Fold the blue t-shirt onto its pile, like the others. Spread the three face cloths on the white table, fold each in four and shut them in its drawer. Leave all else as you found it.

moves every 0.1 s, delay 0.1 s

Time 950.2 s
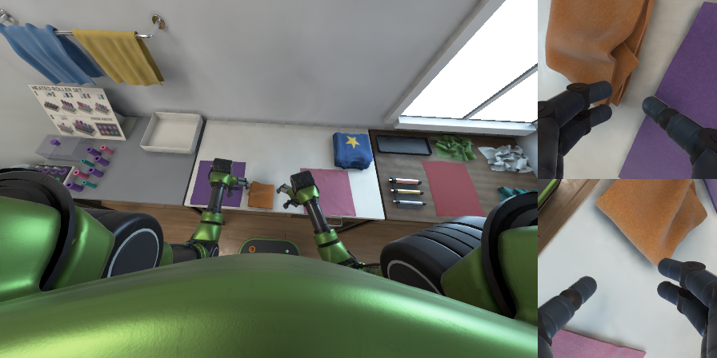C565 R518712325460587529441451564054t500463646i512535647m488535647e557651238 L463720339548587506414549485026t500522645i512479646m488479646e444652253 E503566

R491505502498518509500 L500506487499497510500
R491505502498518509500t500501500i500499500m500499499 L500506489499497510500
R491505502498518509500 L500506491499497509500
R490505502496518509500 L501507494499497509500
R490506502494517509500 L501507496499498508500
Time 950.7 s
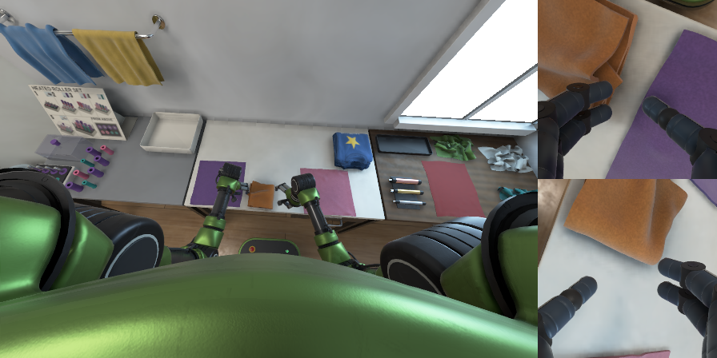C565 R513714327458582538469448579053t500464645i512535647m488534646e557651237 L463723334534594507408535480026t500522645i512479646m488479646e443652250 E503566

R489505503492515510500 L503509498
R488505504489513510500 L505511499
R486504504487512511500 L506510499
R486505503486511511500 L507507500
R485505503486511511500 L508503500
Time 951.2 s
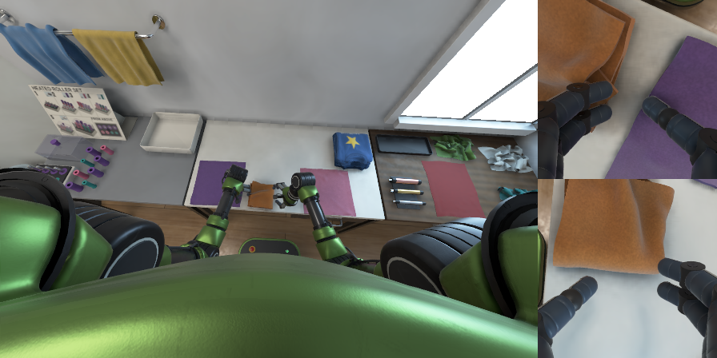C565 R508717328454582535496459591053t500464645i512535647m488534646e555652242 L464727333529596506407529478026t500522645i512479646m488479646e443652252 E503566

R486505503486512511500 L509501500
R487505503486512511500 L509500500
R489506502486512511500 L508500501
R491507501488510510500 L508500501
R493508501491508508500 L506500500
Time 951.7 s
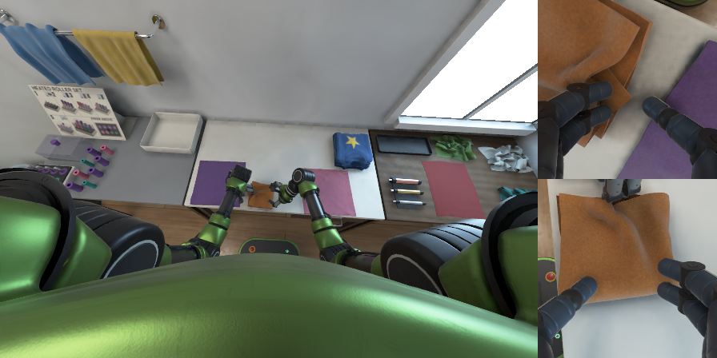C565 R502720330446580526519481596053t500464645i512535647m488534646e553652249 L468728334529596506407529478026t500522645i512479646m488479646e444652253 E503566

R495509500494505505500 L504501499
R496510499 L502501499
R497510499 L501502499
R498509499 L500502499
R499508499 L500502499
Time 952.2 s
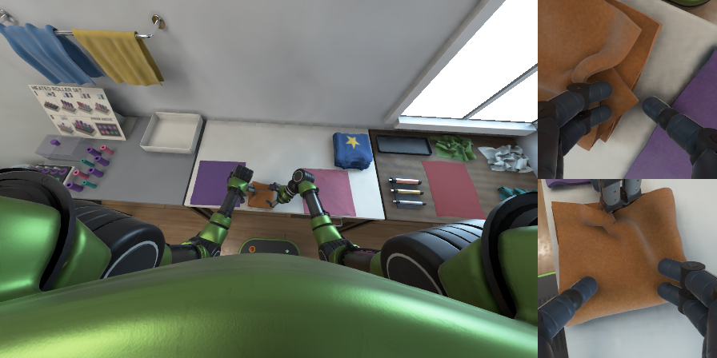C565 R499724330443578524526490596053t500464645i512535647m488534646e553652253 L470729334529596506407529478026t500522645i512479646m488479646e444652254 E503566

R499507499 L500502500
R499506499
R500504499 L500501499
R500502499m500501500
hold
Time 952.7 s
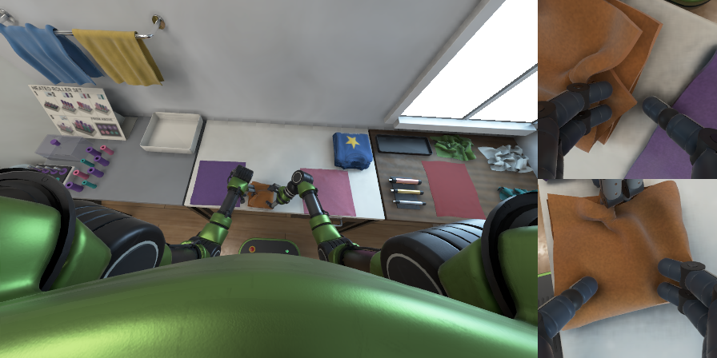C565 R499727330443578524525489596053t500465645i512535647m488534646e552652254 L470729334529596506407529478026t500522645i512479646m488479646e444652254 E503566

Lm500500501
Rm500501501
Rt500499500 Lt500501501
Lt500497500i500504500m500504500
Lt500496500m500506499
Lt500495500i500504500
L499500499t500496500i500505500m500506500
L498500499t500496500i500505500
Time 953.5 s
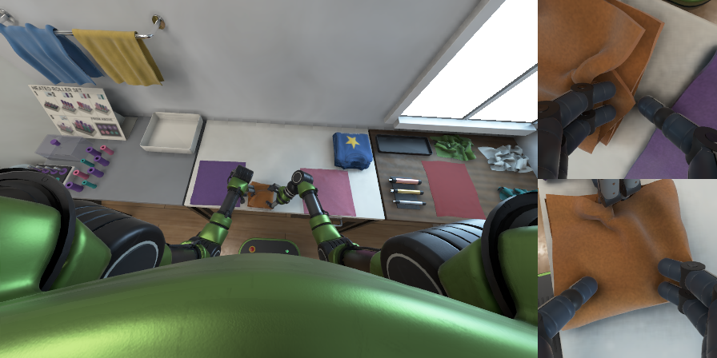C565 R499727330443578524525489596053t500464645i512535647m488535647e552652254 L470730334529596506407529478017t500517645i512482647m488483647e444652254 E503566

L497500499t500495500i500505500m500505500
L497500499i500505500m500506499
Lt500495500i500506499m500507499
L498501499t500495500i500506499
Rm500500499 L498501499t500495500i500506499m500506499
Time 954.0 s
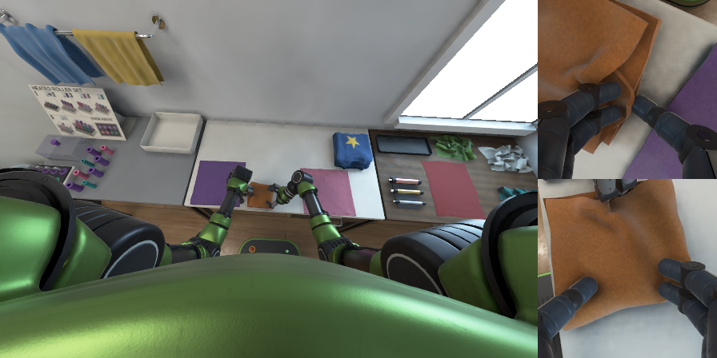C565 R499727330443578524525489596053t500464645i512535647m488535647e552652254 L469730334529596506407530479006t500511645i512487647m488488647e444652254 E503566

L497501498t500495500i500506499m500506499
Rt500499501 Lt500495500i500506499m500507499
Lt500494500i500507499m500502499
L499501499t500495499i500503499m500503499
Lt500489495i500510496m500512496
Lt500480489i500518492m500520492
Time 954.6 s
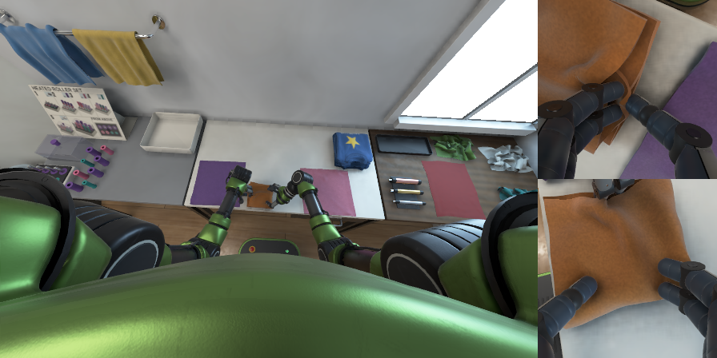C565 R499727330443578524525489596054t500464646i512535647m488535646e552652254 L468729334529596506407530479000t500506647i512488648m488489648e444652254 E503566

Lt500475484i500524489m500525488
Rt500500499
hold
Li500521489
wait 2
L499498498
L498496497
L497495495500498500500
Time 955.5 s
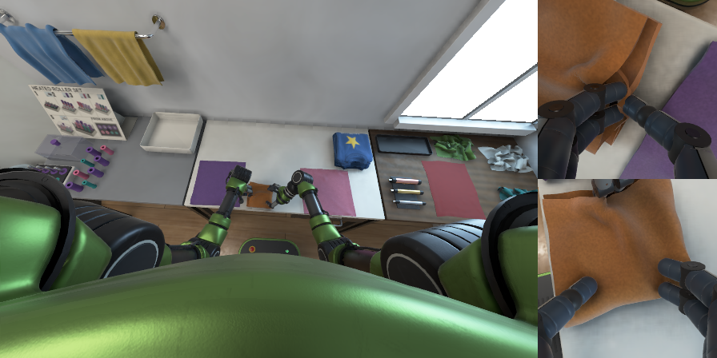C565 R499727330443578524526489596053t500464645i512535647m488535646e552652254 L468729334529596506407530479000t500503645i512491647m488491647e444652253 E503566

L497495494500497499500
R500500499 L497496494501496498500
L498497494501495497500
L498498493501495497500
L498498493501495497500
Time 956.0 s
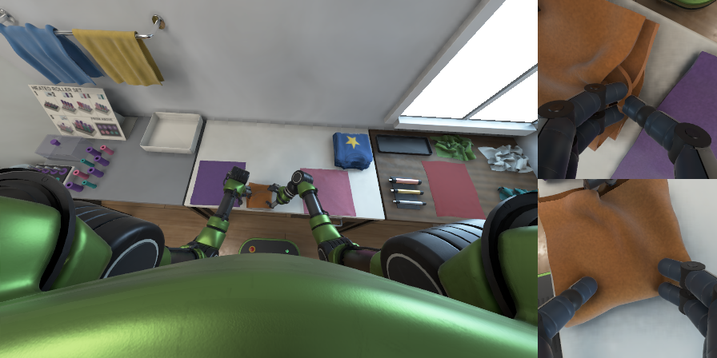C565 R499727330443578524526489596053t500464645i512535647m488535646e552652254 L467727332531595508409532474000t500503645i512491647m488491647e443652250 E503566

L498499493501495497500
Rt500500501 L499499493501495497500i500520490
L499499493501495497500
L500499495
hold
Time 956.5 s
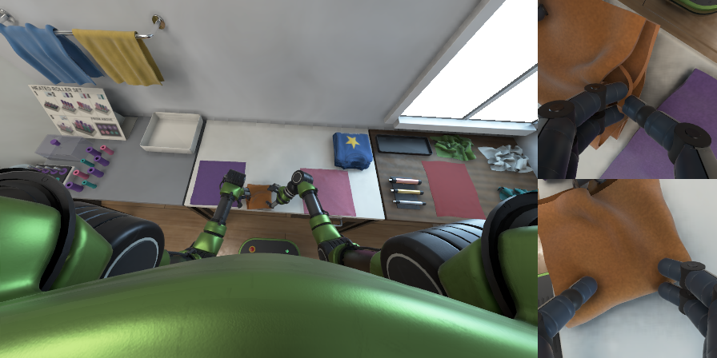C565 R499727330443578524525489596054t500464646i512535647m488535646e552652254 L467727329534593512413537468000t500503645i512492647m488491647e442652246 E503566

L500500498
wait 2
Rt500500499
R500500499501500500500
R500498499502499500500 L500499499501499499500
R499497499503498499500 L500499500501499498500
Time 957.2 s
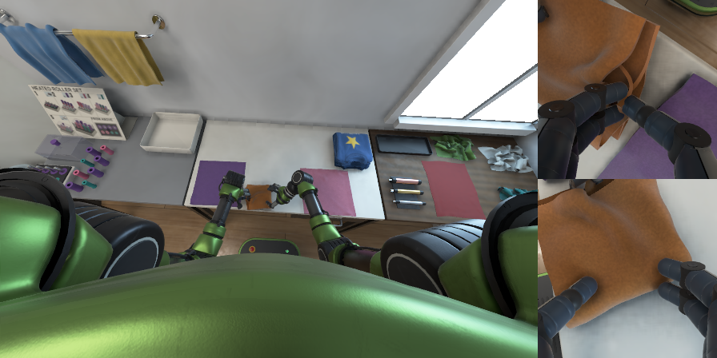C565 R499727330443578524525489596053t500464645i512535647m488535646e552652254 L466727328535593513413537467000t500503645i512492647m488491647e442652245 E503566

R499495499505496499500 L499499500502500496500
R498494499506495499500 L499498501502500494500
R497494499508494498500 L499498500503500493500
R496494499508493498500 L500498501503500492500t500478486
R495496499506491499500 L500499500503500492500
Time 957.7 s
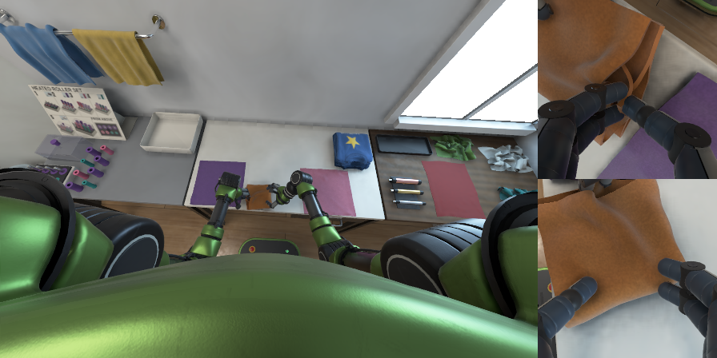C565 R498725330443577527518480596053t500464645i512535647m488535646e553652252 L466726329542589516417545467000t500502644i512492647m488491647e442651243 E503566

R494498500503489500500 L499498501504500492500
R495500501501488500500 L499498500504500492500
R495500501500488500500 L499498501503500492500
R497501501497492500500 L500498501503500492500
R499502500494496500500 L500498500503500493500
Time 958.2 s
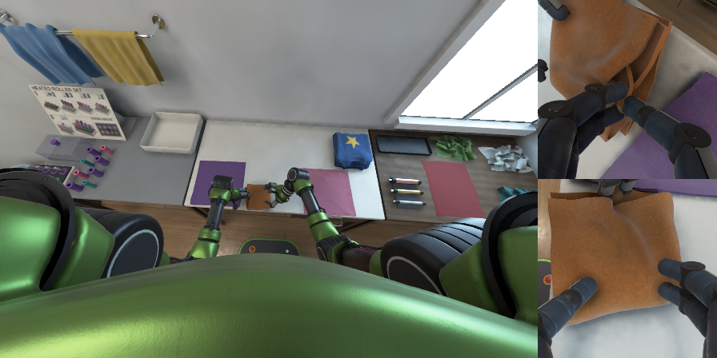C565 R496724330439576520502476597053t500464645i512535647m488535646e551651256 L466726330553582520423557470000t500502644i512492647m488491647e442651240 E503566

R500504500493499500500 L500499500503500493500
R500506500493500500500 L500499500503500493500
R500506500495500500500 L499499500503500494500
R500505500496500500500 L500499500502500496500
hold
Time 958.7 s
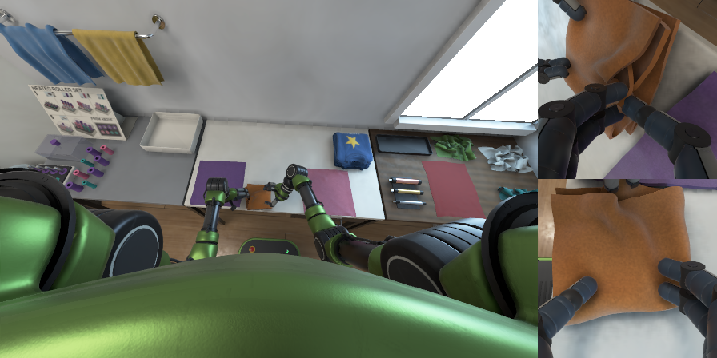C565 R496727330438578511500486599053t500464645i512535647m488535646e550650263 L466725330562575524430566473000t500502644i512492647m488491647e443651238 E503566

Rt500500501
Rm500500501
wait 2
Rt500499500
Lt500486491i500514493m500516492
Lt500501498i500503498m500504497
Lt500511501i500495500m500496499
Lt500512501i500494500m500494499
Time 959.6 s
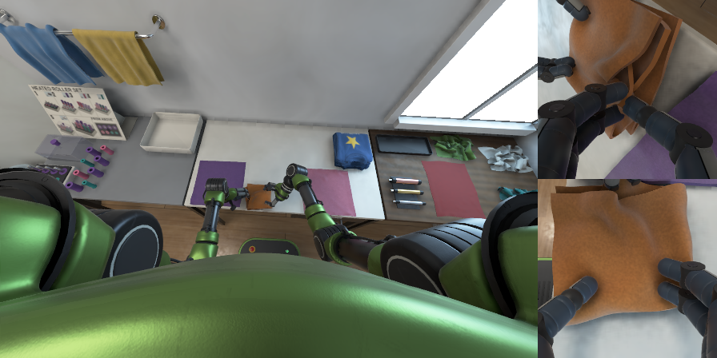C565 R496727330438578510500487599053t500465646i512535647m488534647e550650264 L467725330562575524431567473000t500504644i512492646m488491647e443651238 E503566

Lt500512502i500493500m500494500
Lt500505501i500497500m500497500
Lt500501500
Rm500501500 Lt500499500
Rt500499500
Lt500499500
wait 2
Rm500500499 L499499499501500497500
L498499499502500494500
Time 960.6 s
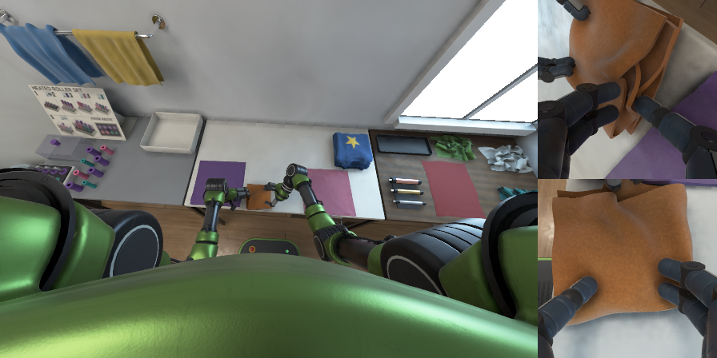C565 R496727330438578510500487599053t500464646i512535647m488535647e550650264 L467725330562574524431567473012t500515645i512486646m488486646e443651238 E503566

L498499498503500492500
L498498498504500491500
L498498498504499491500
Rt500498500 L498498499504499492500
hold
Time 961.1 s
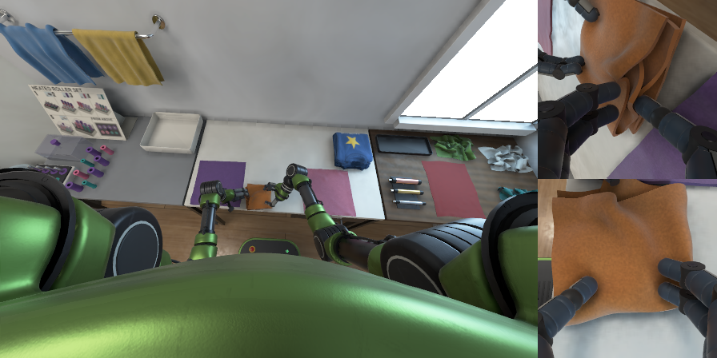C565 R496727330438578510500487599053t500464646i512535647m488535646e550650264 L466724330571565527439576476012t500515645i512486646m488486646e445650236 E503566

Rm500501501 L500499499501500498500
hold
L500500499
Rt500499500
Lt500496500i500503500m500503500
L499501499t500495500i500504500m500504500
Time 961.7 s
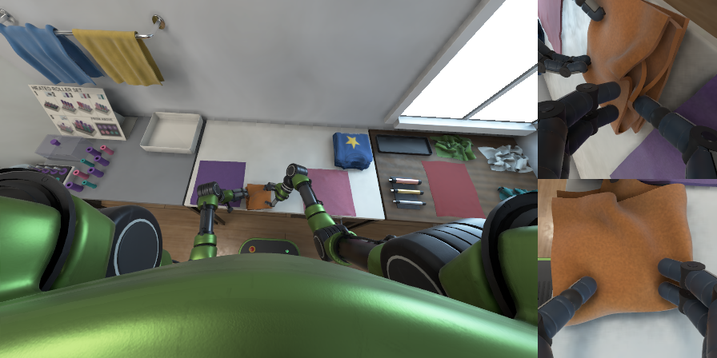C565 R496727330438578510500487599054t500464645i512535647m488535647e550650264 L466724330573562529443579477012t500515645i512486646m488486646e446650236 E503566

Rt500499500 L499502498t500495500i500504500
L498502498t500495500i500504500m500504500
L498503498t500495500i500504500m500504500
L498503498t500495500i500504500m500504500
L498502498t500495500i500505500m500504500
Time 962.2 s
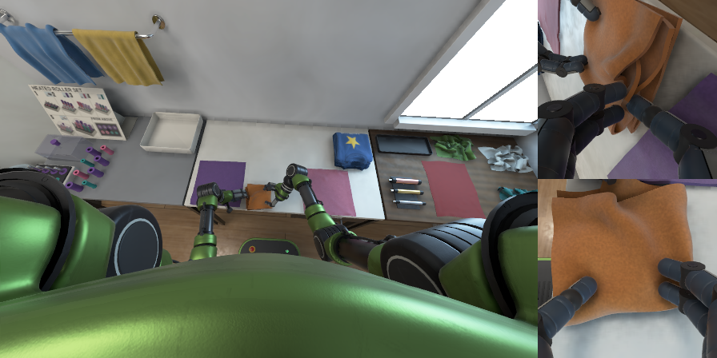C565 R496727330438578510500487599054t500464645i512535647m488535647e550650264 L465725330573562529443579477000t500508646i512491647m488491646e446650236 E503566

Rm500499500 L499501499t500494500i500505500m500505500
Li500506499
Lt500498499i500507499m500507499
Rt500499500 Li500508499m500508499
Rt500499500 Lt500486494i500510496m500509496
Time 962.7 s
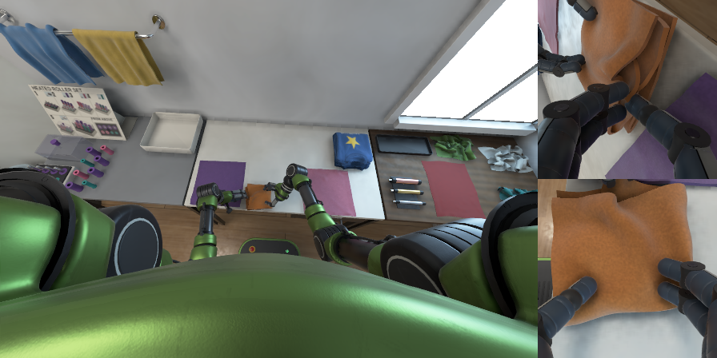C565 R496727330438578510500487599053t500464645i512535647m488534647e550650264 L464726329573562529443579477000t500507648i512494648m488493648e446650236 E503566

Rt500499500m500501500 Lt500476487i500516491m500515491
Rt500500501 Lt500469481i500521487m500520488
Rt500500501
Lt500473483
Rt500500499 Li500520489
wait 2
Rt500499500
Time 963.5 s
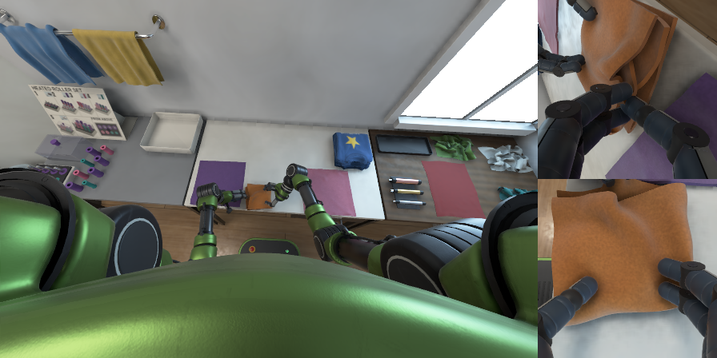C565 R496727330438578510500487599053t500464645i512535647m488535647e550650264 L464726330573562529442579477000t500503645i512496647m488497646e446650236 E503566

hold
Rm500500499
L500499498
L500499497500499500500
Rt500500501 L500499495500498500500
Rm500500501 L501499494500497501500
L501499493499496501500
L502499492499496501500
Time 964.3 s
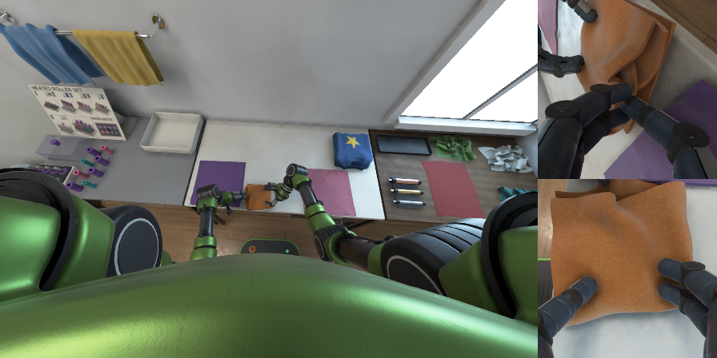C565 R496727330438578510500487599053t500464646i512535647m488535646e550650264 L464726328572562530443578476000t500503645i512496647m488497646e446650235 E503566

L501499492499496501500
Rt500499500 L501499492500496501500
L501499493500496501500
L501499494500497501500
L501499495
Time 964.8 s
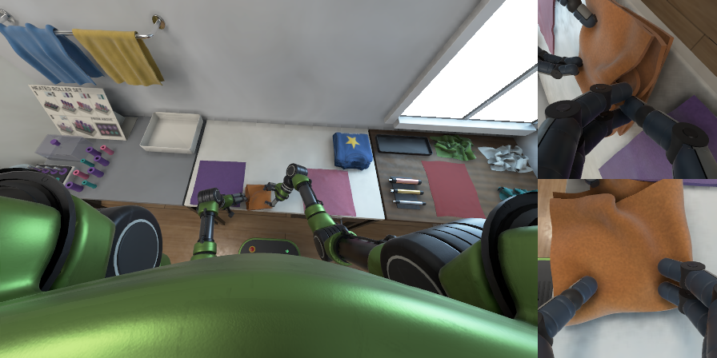C565 R496727330438578510500487599053t500464646i512535647m488535647e550650264 L465726325569564534443577471000t500502645i512496647m488499645e446649230 E503566

hold
Rm500499500
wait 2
L500499498500499501500
L500499495499498501500
L501500492499496501500
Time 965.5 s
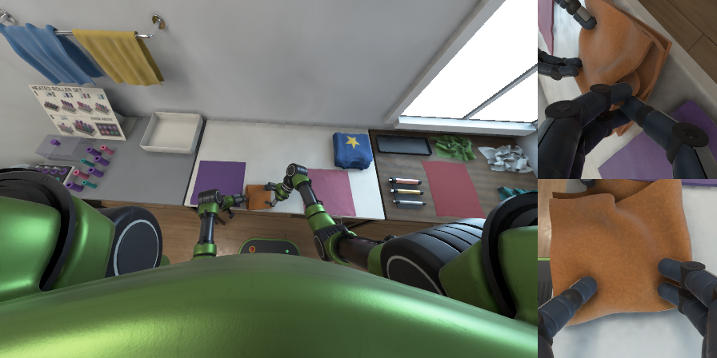C565 R496727330438578510500487599053t500464646i512535647m488534647e550650264 L465725324568564535443577470000t500502645i512496647m488499645e446649229 E503566

L501500490499494501500
Rm500501500 L501500488499494502500
L501500488499494502500
L502501488499493502500
L502501489500493501500
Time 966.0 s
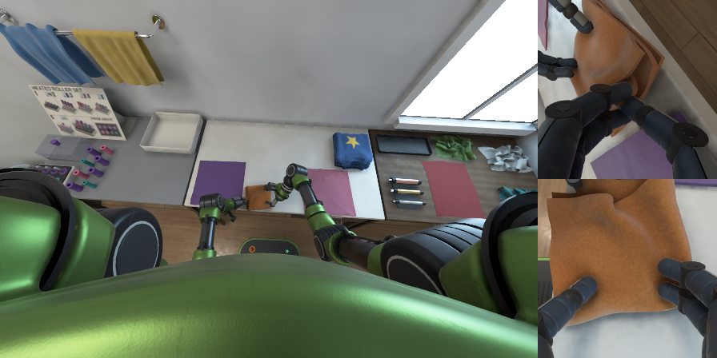C565 R496727331438578510500487599053t500464646i512535647m488535647e550650264 L465726320563567539443574464000t500502645i512496647m488499645e446647223 E503566

L503501489500493501500
L503501489499493501500
L503500490499493502500
L503501491499494502500
Rt500500499 L503501493499495501500
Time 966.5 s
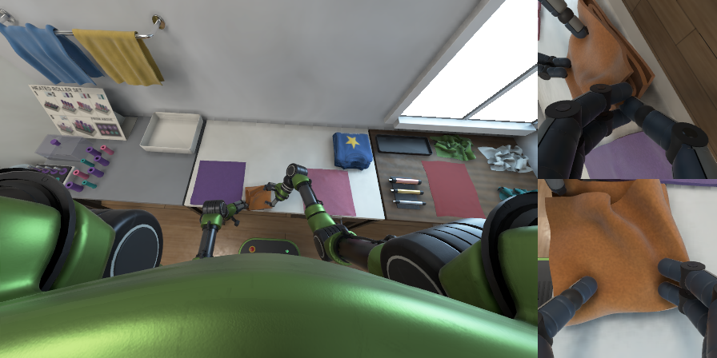C565 R496727331438578510500487599053t500464646i512535647m488535647e550650265 L466726316557569545446573457000t500501645i512496647m488499645e443645218 E503566

L502501494
L501500496500498500500
hold
hold
Rt500500501
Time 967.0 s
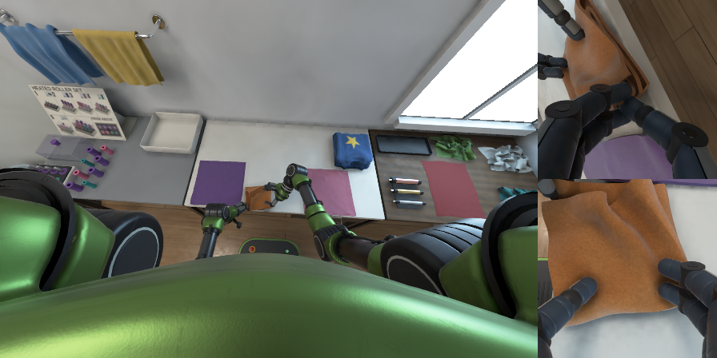C565 R496727331438578510500487599053t500464645i512535647m488535647e550650265 L467727314554570547448572454000t500501645i512496647m488499645e441644215 E503566

Rm500499500
Lt500477485m500516491
L500499499t500486491i500512493m500508495
L499498498t500505498i500496498m500492500
L499497498t500515500i500487499m500482501
Rt500499500 L499497498t500518501i500484500m500485501
Rm500500499 L499497498t500521502i500483501m500487501
L499498498t500511501i500492501m500494501
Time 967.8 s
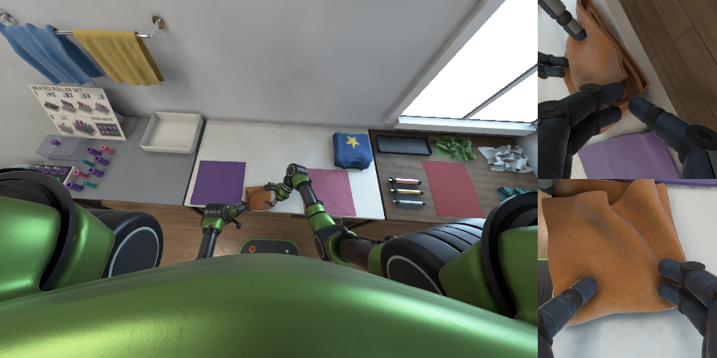C565 R496727331438578510500487599053t500464646i512535647m488534647e550650265 L467726314554570547448572454010t500513644i512486646m488485646e442644215 E503566

Rm500501500 Lt500504501i500498501
L500499499t500499500
Lm500499500
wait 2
R500499500t500505500i500495500m500495500 L499500498t500505500i500495500m500494500
R501497500 L498499496499500501500
R501495500t500505500i500494500m500495500 L496499494
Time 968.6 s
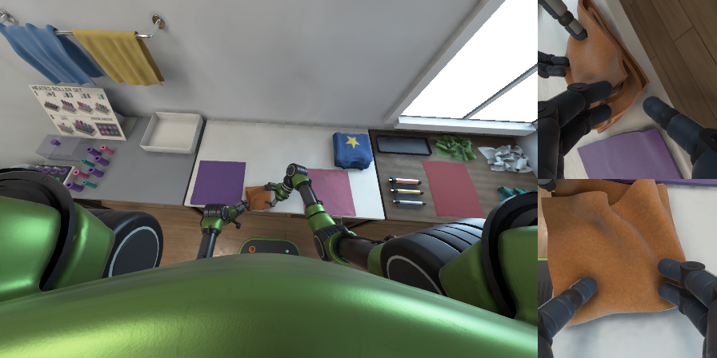C565 R496727331438578510500487599052t500465645i512534647m488534646e550650265 L466726313554570547448572454028t500524645i512478647m488478647e442644214 E503566

R501493499t500505500i500495500m500495500 L495498493499500502500
R501491499t500501500i500498500m500499500 L494498493498500502500
R501489499t500511498i500491498m500492499 L493496493498500502500
R502487499t500519494i500485496m500486497 L494495495497499503500
R503486499t500520493i500484495m500485496 L495493496497497504500
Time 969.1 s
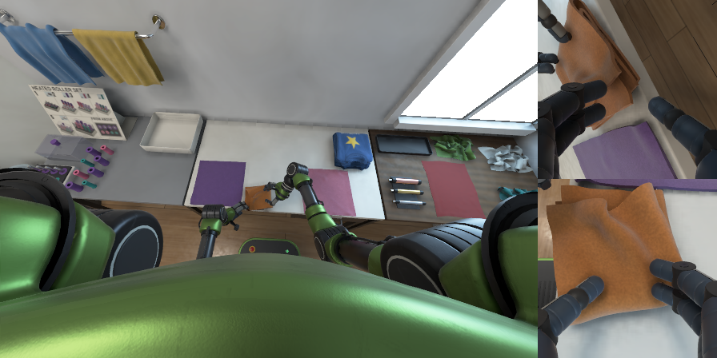C565 R496724331438578510500487599038t500472645i512526647m488528646e550650263 L464725311552572545446569452037t500528645i512474647m488473647e443643213 E503566

R504486499501502498500t500493502i500505501m500504501 L497486500496492504500
R505486500502505495500 L499479504495486504500
R505489500502505495500 L500482504496488503500
L501490502
hold
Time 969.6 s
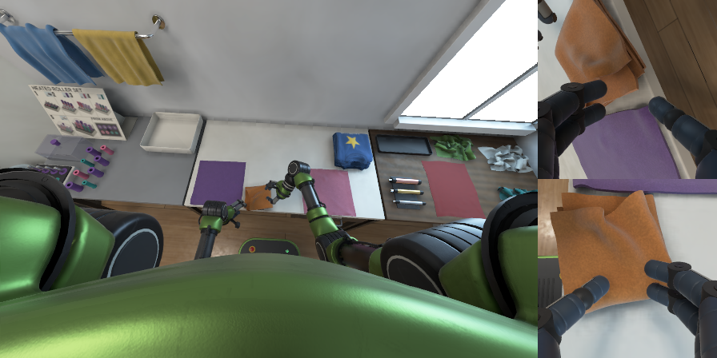C565 R498718331442581514504485599034t500474645i512524646m488525646e551651259 L462719311542578547449563441037t500528645i512474647m488473647e440643212 E503566

L500499500
hold
hold
R502498500501501499500 L501497501500498500500
R503496501501503498500 L501494503499496501500
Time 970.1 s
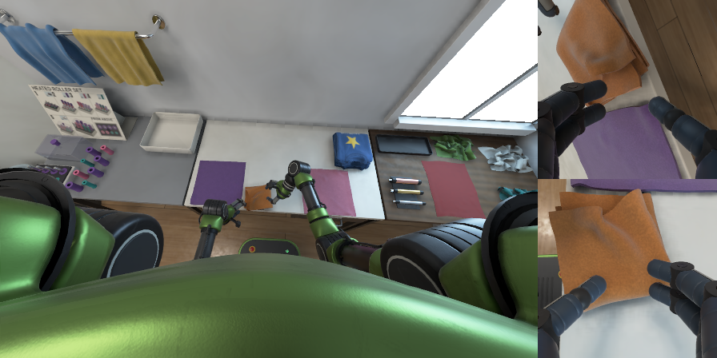C565 R498718331443581515504485599036t500472645i512526646m488526646e551651259 L462718311541578547450562440037t500528645i512474647m488473647e439643212 E503566

R506493502502504496500 L502490507498494502500
R508491504502506494500 L502487511498491502500
R511489506503508493500 L503484515497488503500
R513488508503509492500 L504483518496486503500
R515489510503510491500 L505485522495485503500
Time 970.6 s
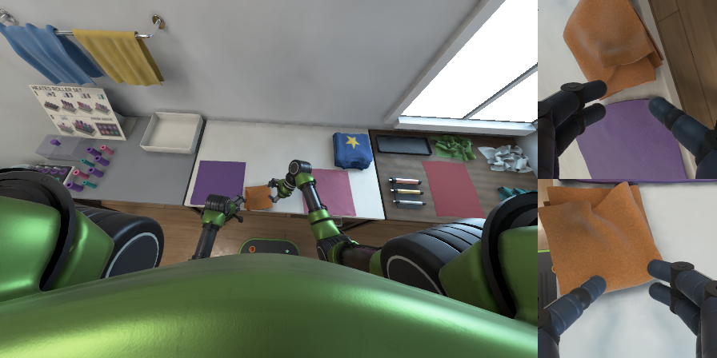C565 R501715333450584521510482598036t500472645i512526646m488526646e552651256 L462714315533581549456559433037t500528645i512474647m488473647e437644216 E503566

R516490512503510491500 L506489524494484502500
R517492513502510491500 L506493526493482500500
R518493514501510491500 L507495528493482499500
R519494516499510491500 L507496530492481498500
R520494517498510492500 L508496531492481497500
